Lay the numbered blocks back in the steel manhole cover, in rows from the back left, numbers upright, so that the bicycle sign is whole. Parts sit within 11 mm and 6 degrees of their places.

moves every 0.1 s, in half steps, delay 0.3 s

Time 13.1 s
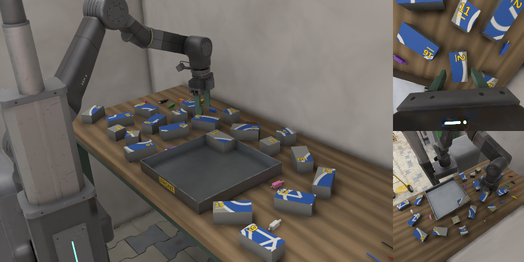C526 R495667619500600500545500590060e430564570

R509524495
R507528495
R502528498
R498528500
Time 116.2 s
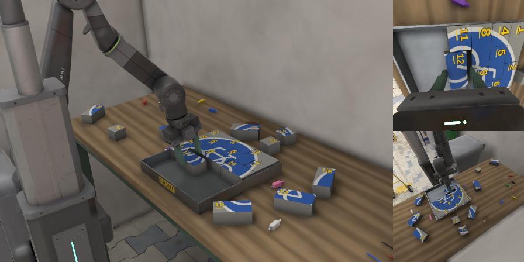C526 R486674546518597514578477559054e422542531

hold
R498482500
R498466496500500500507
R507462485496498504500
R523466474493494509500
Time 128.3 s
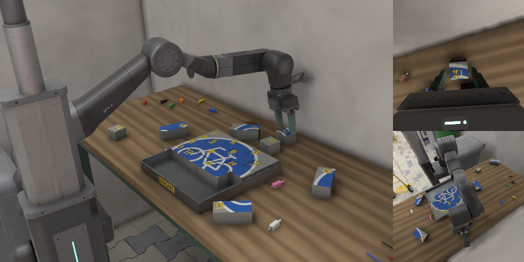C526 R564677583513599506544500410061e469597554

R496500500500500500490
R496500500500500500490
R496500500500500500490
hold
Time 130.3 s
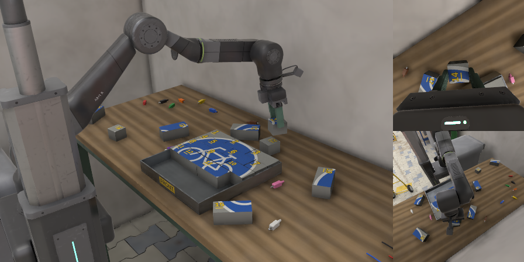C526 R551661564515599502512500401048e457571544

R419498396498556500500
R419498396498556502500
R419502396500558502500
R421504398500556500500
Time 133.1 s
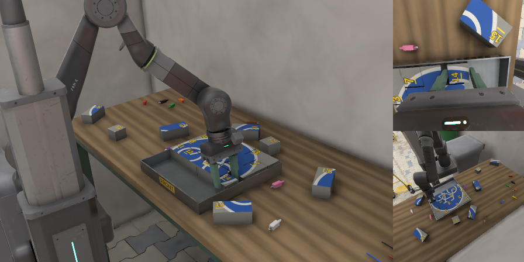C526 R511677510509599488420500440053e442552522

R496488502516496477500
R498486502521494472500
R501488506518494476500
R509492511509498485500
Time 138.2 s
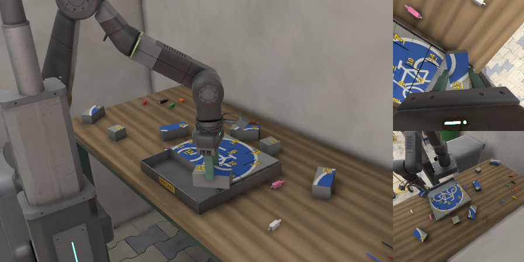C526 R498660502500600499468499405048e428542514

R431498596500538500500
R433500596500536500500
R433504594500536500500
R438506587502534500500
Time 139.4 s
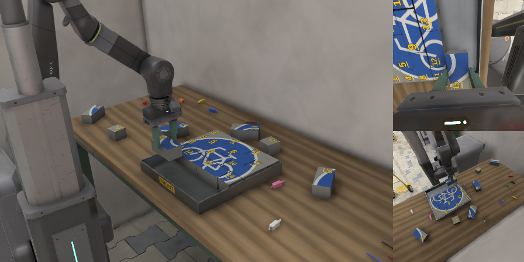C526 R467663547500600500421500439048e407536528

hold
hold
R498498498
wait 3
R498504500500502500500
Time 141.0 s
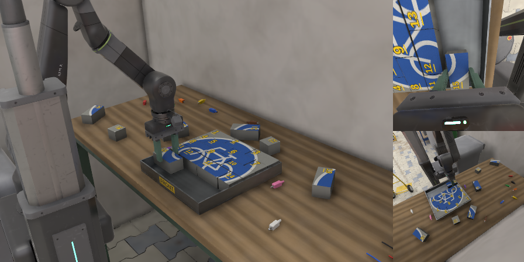C526 R467676547500600500420499440048e417540534

hold
hold
hold
R498498500502500498500
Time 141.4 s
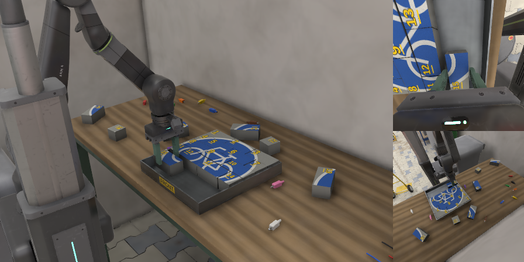C526 R467677547500600500420500440053e417541535

R498494500509500489500
R498490500516500479500
R498488502518500476500
R504488504516500479500
R513492511509500489500
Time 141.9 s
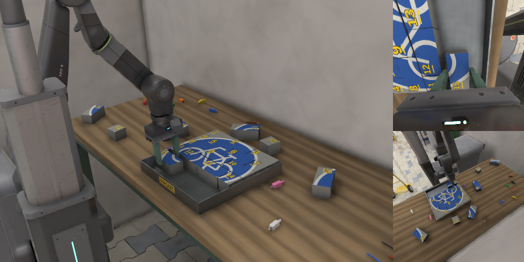C526 R467676547508599506420510440053e414539532

R519498516
R513500513500500498500
hold
hold
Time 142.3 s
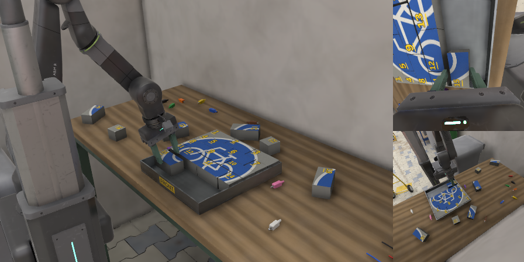C526 R469674548518597514422522442054e412538531

hold
R498482500
R496466500500498500507
R493462513496490504500
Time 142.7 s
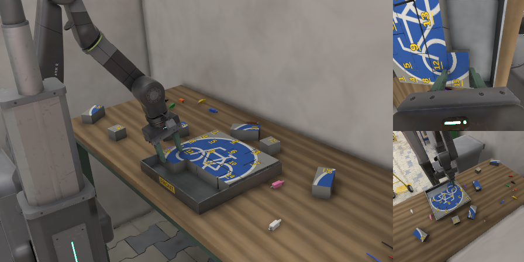C526 R470675549518597514422523442053e413538531

R493466531491478509500
R495472556489464511500
R493480574489450511500
R492488588489442509500
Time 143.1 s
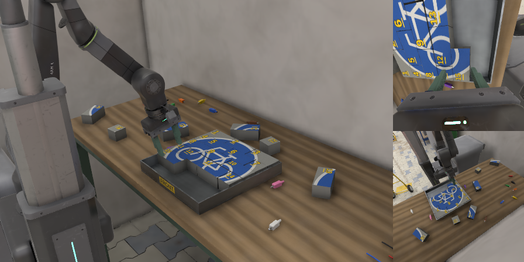C526 R469667554512599511429517432060e407536529

R491494594489438507500
R493498594487436507500
R495500594487436505500
R495504596492436501500
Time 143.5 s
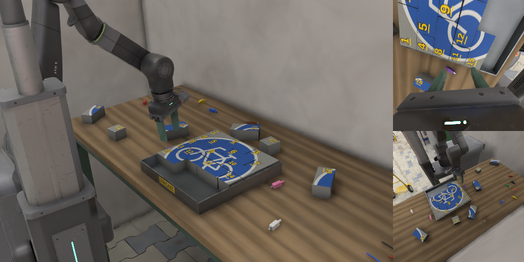C526 R468664574502600505465505407060e409539538

R495506594498438500500
R496508586500444500500
R497508576502450500500
R497508556502462500500
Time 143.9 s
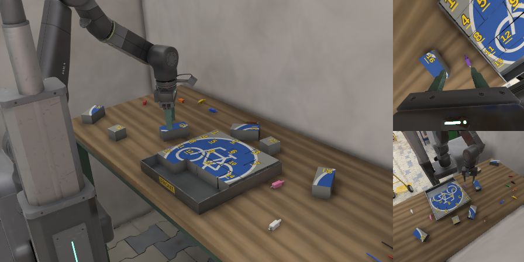C526 R467665592500600500507500400060e412544551

R499506536502476500500
R499504516500488500500
hold
R498498498
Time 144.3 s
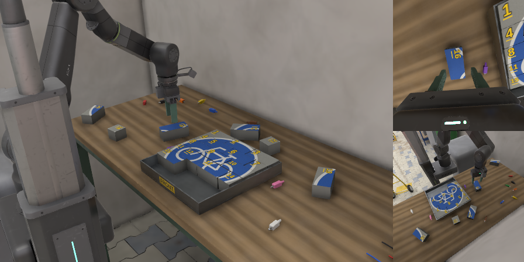C526 R467667605500600500536500407060e414548559

hold
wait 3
R500498498
hold
hold
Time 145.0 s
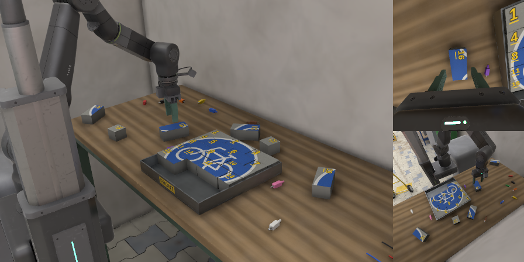C526 R467667606500600500537500407060e414549559

hold
R498520498
R498542498
R500548500
R500540500502502500460
R498526498502502500460
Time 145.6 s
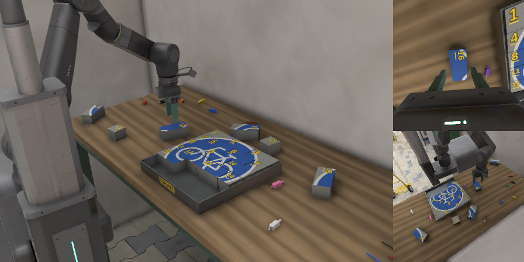C526 R467670605500600500537500407060e415550561

R498512498500500500460
hold
R498500500500500500460
R498500500500500500490
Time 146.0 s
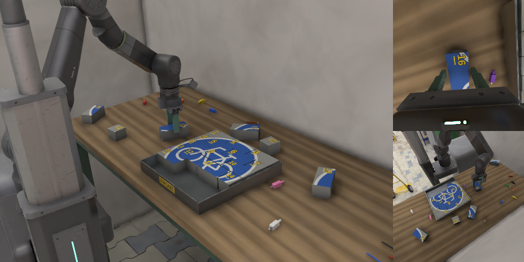C526 R467678605500600500536500407048e418553564

R498500500500500500490
R498500500500500500490
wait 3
R500482500
R500462500
R498442498
R498432496500498498500
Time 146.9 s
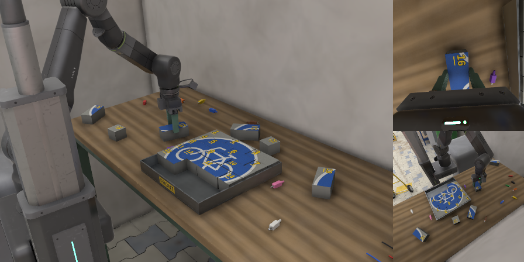C526 R467678606500600500536500407048e417553564

R502442480500488498500
R506460460500474500500
R512472433500456500500
R516476411500442500500
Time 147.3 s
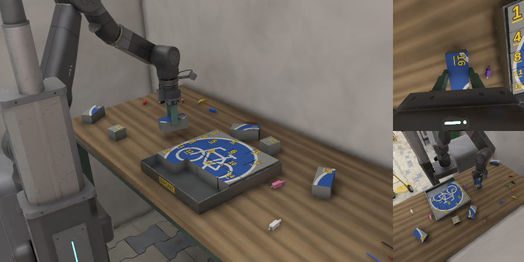C526 R467666605500600500538500408048e413547557

R516484395500432500500
R517492387500426500500
R519496385500424500500
R521496385498424500500
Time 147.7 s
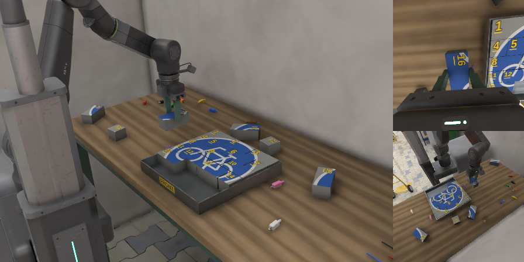C526 R471661586500600500574500432048e412542546

R519496387498424500500
R519498387500422500500
R519502385500422500500
R519504387498424500500
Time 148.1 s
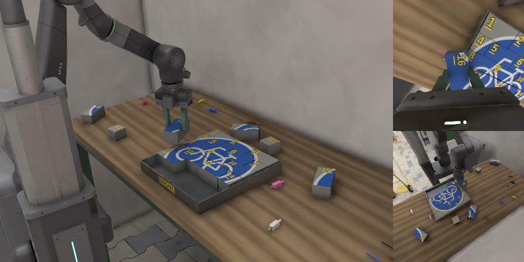C526 R475661564500600500597500476048e413539535

R518506397498432498500
R514506411500440498500
R510506435500454500500
R506504456498470500500
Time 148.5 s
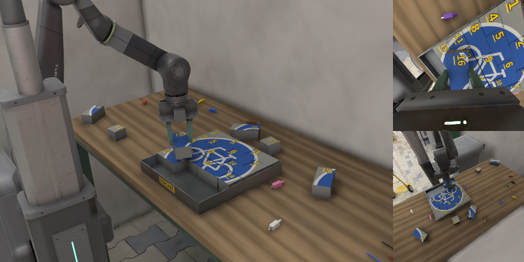C526 R479662539499600500594501533048e415538526

R502502480498486500500
hold
hold
hold
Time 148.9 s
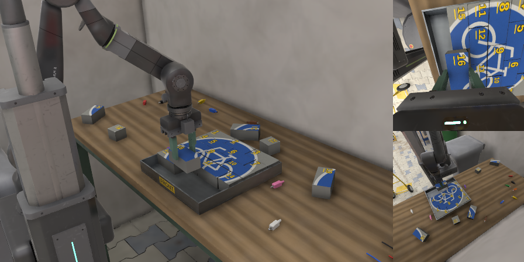C526 R482664526500600500580500560048e417538523

hold
hold
R498496502
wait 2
R496506502
R496516502
R498528502500498500500
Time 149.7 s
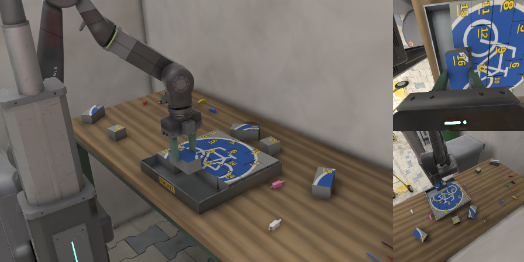C526 R482664526500600500580500560048e417538523

R498538502
R496540504
R496534504
R496524504
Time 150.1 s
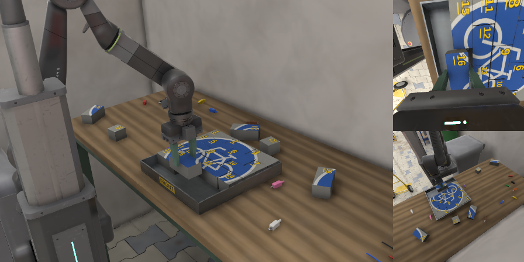C526 R482672527499600500580500561048e422541525

R496516502500500500510
R496508502500500500505
hold
hold
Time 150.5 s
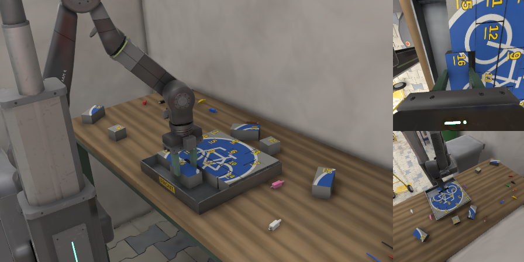C526 R481677527500600500580500560048e427543527

hold
hold
R498498500502500498500
R498492500509500489500
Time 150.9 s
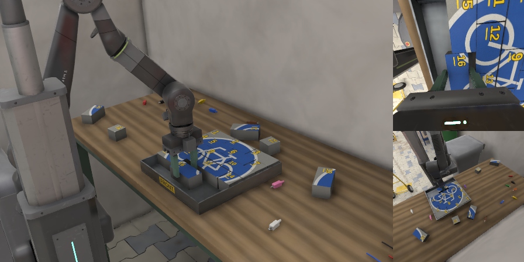C526 R481677527500600500580500560053e427543527

R498488502516500479500
R498486502518500476500
R502488504516500477500
R511494511509500487500
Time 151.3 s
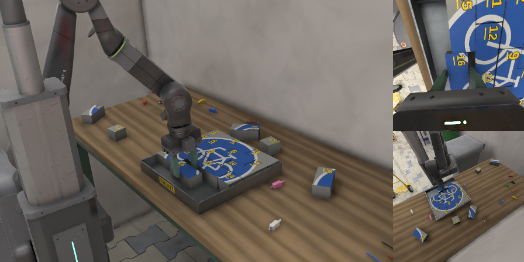C526 R481676527510599508579487560053e424541524

R517498516
R515498513
hold
hold
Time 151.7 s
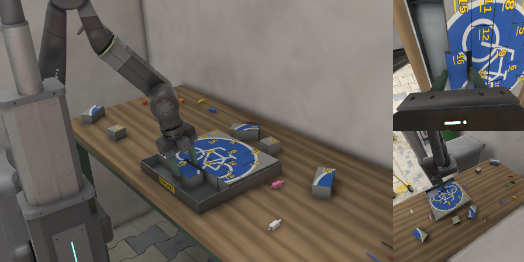C526 R483675529518597514578478559054e422540523

hold
R498482500
R498466502500500500507
R505462514496496504500
R517468532491490509500
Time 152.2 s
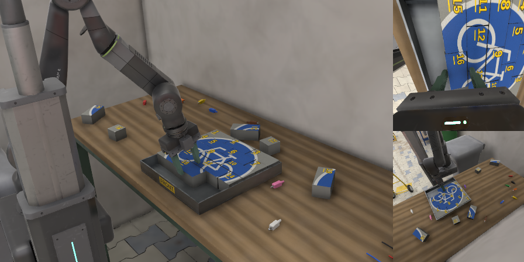C526 R484674530518597514578478559053e421540523

R535474556491484511500
R547478575491478511500
R556486586489474511500
R562494592489474511500
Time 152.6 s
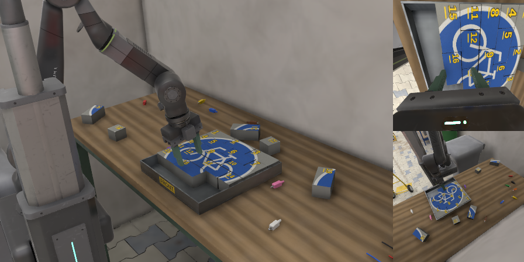C526 R489666536512599510574485565061e420539525

R563498594489474509500
R563498594489472507500
R565500597494472503500
R565502597500472500500
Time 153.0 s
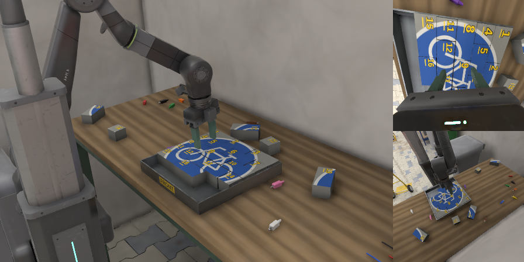C526 R501664554503600503563496578061e431548537

R565504597502472500500
R565506595502474500500
R562508588500476498500
R553508577500478498500
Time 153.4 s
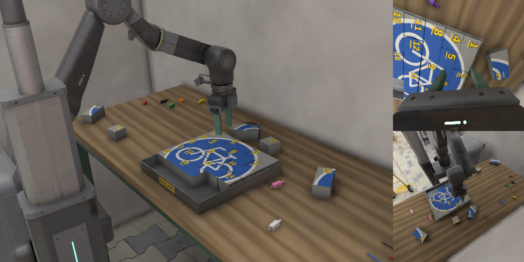C526 R516665575500600500545501589061e442560550

R537506558502484498500
R523506534502490498500
R511502515
R504500504500498500500
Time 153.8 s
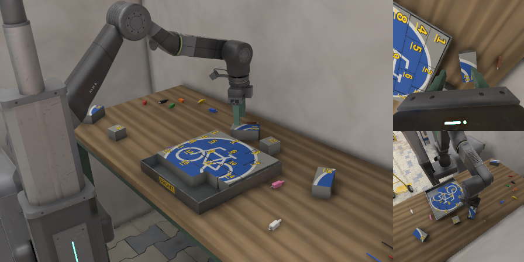C526 R529667594500600499527501596061e450573560

hold
hold
hold
hold
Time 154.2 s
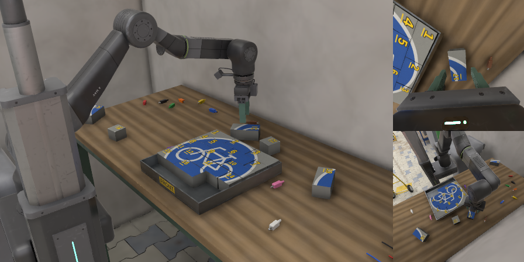C526 R531667596500600500525500597061e452576561

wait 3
R498518496
R499540494
R498548498
R498540500500500500460
R498526500500500498460
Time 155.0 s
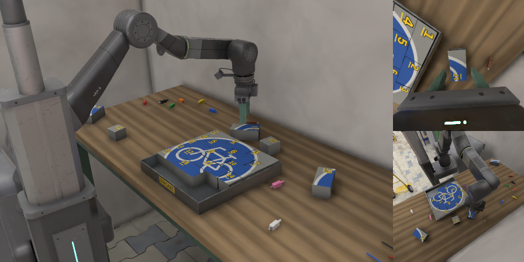C526 R531670596500600500525501597061e452577561

R498512498500500498460
R498502500
R498500500500500500460
R498500500500500500490
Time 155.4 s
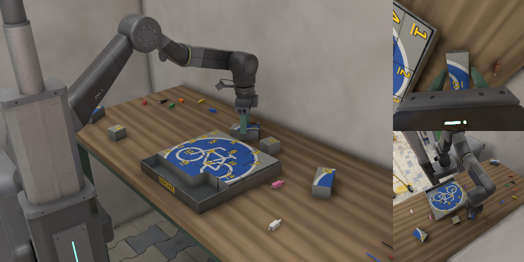C526 R531678596500600500525500597057e454579562

R498500500500500500490
R498500500502500500490
hold
hold
hold
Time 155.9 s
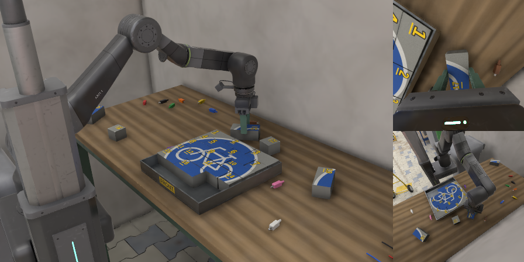C526 R531678596500600500525500597048e454580562

hold
R498482500
R498462500
R498438498
R496428498500502500500
R495442489500514500500
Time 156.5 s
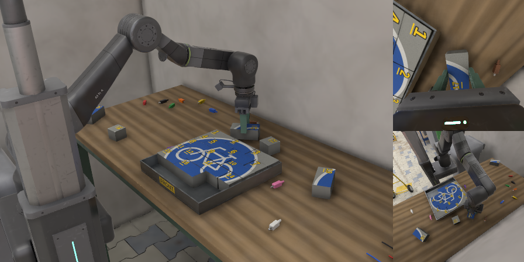C526 R531675596500600500525500597048e453578562

R490460479500526500500
R483472464500542500500
R478476454498558500500
R477484446498568500500
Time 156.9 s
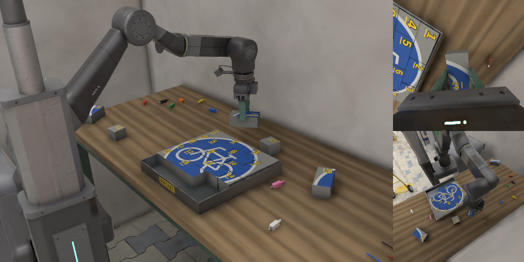C526 R530664593500600500535500594048e450572558

R475490441500572500500
R474494437500574500500
R474496439500574500500
R476496439500574500500
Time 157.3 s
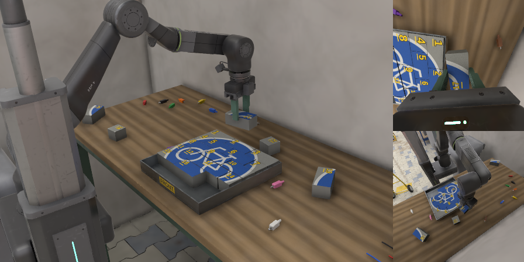C526 R526661582500600500575500566048e446564552

R474496439500574500500
R474496439498574500500
R473494441498574500500
R473496441500576500500
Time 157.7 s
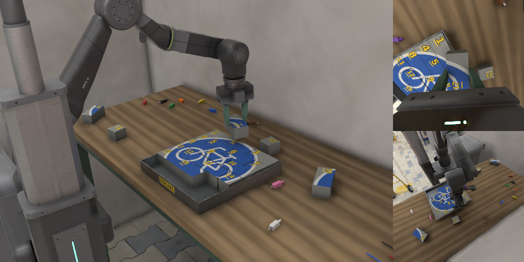C526 R521661568500600500599500515048e442557544

R474496439500576500500
R474496439500574500500
R473496441500574500500
R473496441500574500500
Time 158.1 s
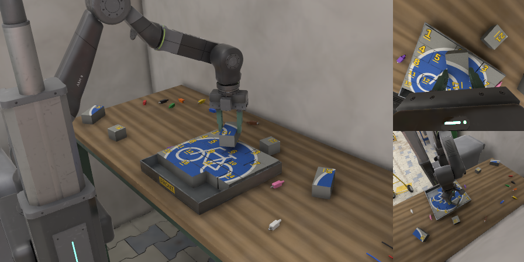C526 R515661553500600500588500453048e438552538

R475496441500574500500
R474496439498574500500
R474496439498574500500
R473496441500574500500
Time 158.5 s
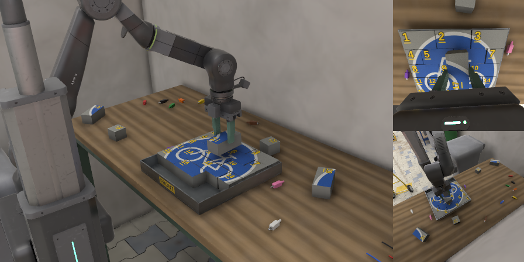C526 R509661540500600500549500413048e435548531

R473496441500574500500
R473496441500576500500
R474498439500576500500
R474500439500574500500
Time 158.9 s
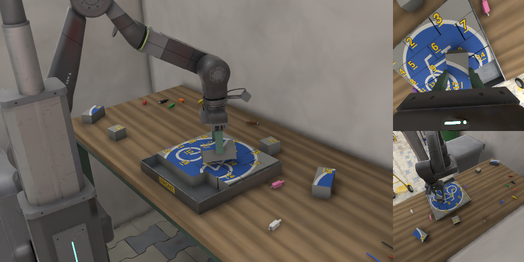C526 R504661527500600500494500400048e431545525

R475502441500572500500
R477504448498568500500
R478506454498560500500
R483504466500544500500
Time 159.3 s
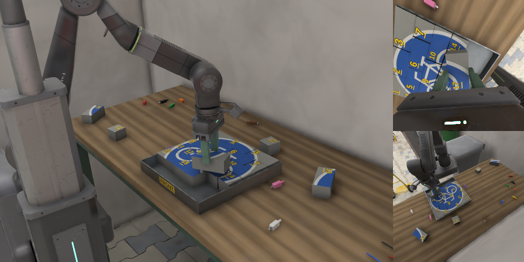C526 R500661515500600501447500415048e429543519

R488504479500528500500
R493500491
R496498498500504500500
hold
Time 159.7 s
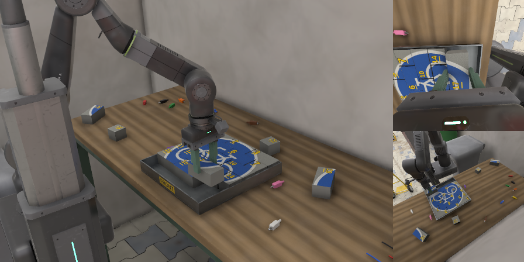C526 R497663507500600500421500439048e428542516

hold
hold
hold
hold
R498496502
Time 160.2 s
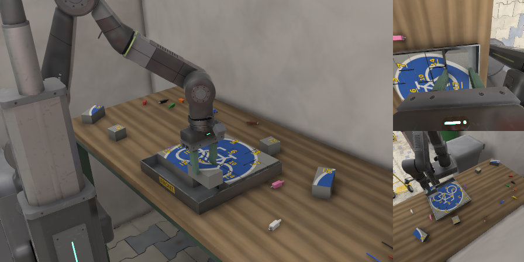C526 R496664507500600500420500440048e428542516

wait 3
R498506504
R497516506500498500500
R500528504
R498536502
R498540502
R498534502
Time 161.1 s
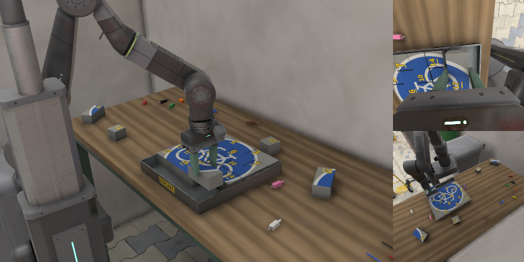C526 R497668507499600500420500439048e431544516

R498524502
R498516502500500498510
R496508500500500498505
hold
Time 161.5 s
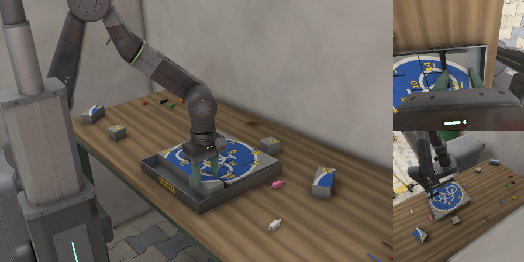C526 R497675508499600500420500439048e437547517

hold
hold
hold
R498498502
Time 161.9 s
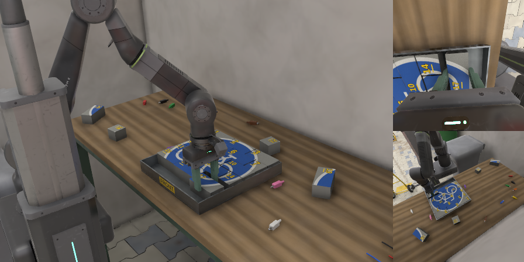C526 R497677508500600501420501439053e437548517

R498494502507500489500
R498488502516500479500
R500486500518500476500
R504488502516500477500
R511492511509500487500
